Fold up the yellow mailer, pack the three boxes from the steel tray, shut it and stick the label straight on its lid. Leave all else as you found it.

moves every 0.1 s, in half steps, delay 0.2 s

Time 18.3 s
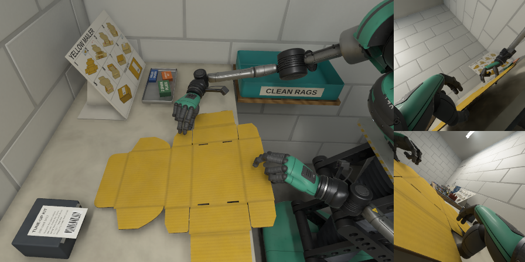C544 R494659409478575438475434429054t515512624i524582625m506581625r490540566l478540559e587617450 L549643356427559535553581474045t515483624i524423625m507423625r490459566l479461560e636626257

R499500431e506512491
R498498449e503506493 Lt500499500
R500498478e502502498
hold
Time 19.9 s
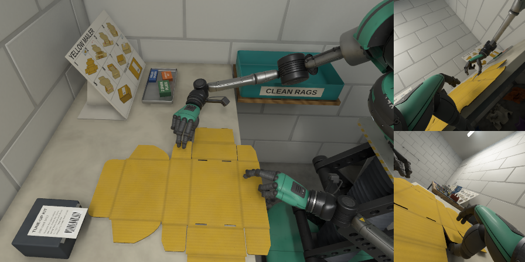C544 R494660396478575438475434429055t515512624i524582625m506582625r490540566l478540559e588619447 L552663355436570533561572467096t515512623i524396625m506396626r490459566l479461560e636627259

L492432469481534475500e408396414
L467444478475534476500
L457462488473532479500
Rt499500501 L450476495472530481500
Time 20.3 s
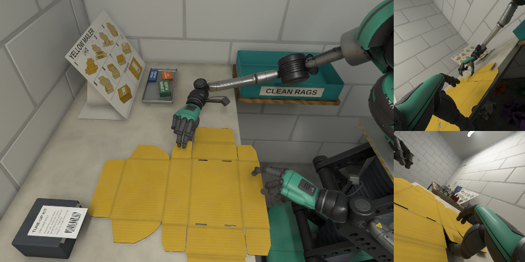C544 R494659396478575438475434429055t515512624i524582625m506582625r490540566l478540559e588619447 L552653350453581534562558447096t515511623i524396625m506396626r490459566l479461559e622609244

L446484496470528483500
L443488499468528484500
L437488502466530484500
L431488503464532484500
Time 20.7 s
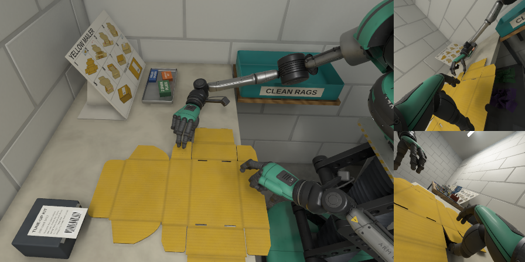C544 R494659396478575438475434429055t515512625i524582625m506582625r490540566l478540559e588619447 L541650349471593522554535423096t515511623i524396625m506396626r490459566l479461559e604599243

L428492508462536485500
Rt500500499 L427502514463540489500
L428522528471546497500
L428546538481548508500
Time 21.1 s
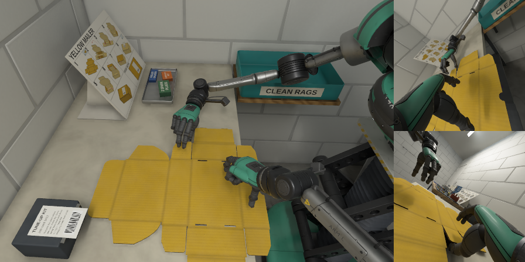C544 R494659396478576438475434429055t515512625i524582625m506582625r490540566l478540559e588619448 L527650350483598503535509407096t515511623i524396625m506396626r490459566l479461559e586593251

L437554541488544512500
Rt501500500 L452548534492536512500
L471528520498522509500
hold
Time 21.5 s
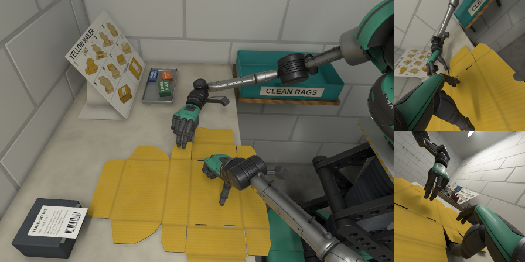C544 R494660396478575438475434429055t515512624i524582625m506582625r490540566l478540559e588619447 L515659357477597500507502400096t515511623i524396625m506396626r490459566l479461559e574596265

hold
L502498500
hold
L495506487
